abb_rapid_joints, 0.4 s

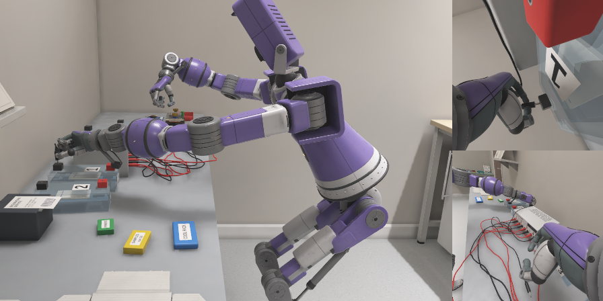R joints 107 64 -50 68 115 -95 -29, 522 -360 173, -29 29 -91, 71 70 0, 10, tips 17 29 107, 18 65 108, 7 44 74, -10 40 66. L joints 112 19 -87 52 12 -14 -5, 844 96 105, 90 30 -31, -34 94 -5, 1, tips 17 -34 107, 19 -56 108, 6 -44 64, -10 -43 57. Torso joints 313. Base. Camera 430 1479 518, -8 -96 -27, -100 8 4
T_ROB_R: MoveAbsJ [107.3,63.9,-49.5,67.6,114.5,-95.1,-28.9], vmax, fine, tool0;
T_ROB_R: g_MoveTo 9.9;
T_ROB_R: Set_thumb [17.4,29.3,106.7];
T_ROB_R: Set_index [17.6,64.6,107.7];
T_ROB_R: Set_middle [6.6,43.7,74.0];
T_ROB_R: Set_ring [-10.3,40.2,65.8];
T_ROB_L: MoveAbsJ [112.0,19.1,-87.2,51.8,12.2,-14.2,-4.5], vmax, fine, tool0;
T_ROB_L: g_MoveTo 1.2;
T_ROB_L: Set_thumb [16.6,-33.9,107.0];
T_ROB_L: Set_index [18.9,-55.7,108.4];
T_ROB_L: Set_middle [6.4,-44.3,64.1];
T_ROB_L: Set_ring [-9.8,-42.6,56.5];
Set_torso [313.1];
Set_base [0.0,0.0,0.0];

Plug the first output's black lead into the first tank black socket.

T_ROB_R: MoveAbsJ [107.4,63.9,-49.5,67.6,114.5,-95.1,-28.9], vmax, fine, tool0;
T_ROB_R: g_MoveTo 9.7;
T_ROB_R: Set_thumb [16.9,28.8,106.5];
T_ROB_R: Set_index [17.6,64.4,107.7];
T_ROB_R: Set_middle [6.6,43.9,73.6];
T_ROB_R: Set_ring [-10.3,40.2,65.9];
T_ROB_L: MoveAbsJ [111.6,19.9,-86.8,52.9,11.7,-14.7,-4.5], vmax, fine, tool0;
T_ROB_L: g_MoveTo 0.0;
T_ROB_L: Set_thumb [18.4,-40.5,103.9];
T_ROB_L: Set_index [19.9,-49.8,105.4];
T_ROB_L: Set_middle [6.4,-44.3,63.9];
T_ROB_L: Set_ring [-9.9,-42.3,57.9];
Set_base [-0.1,-0.2,0.0];
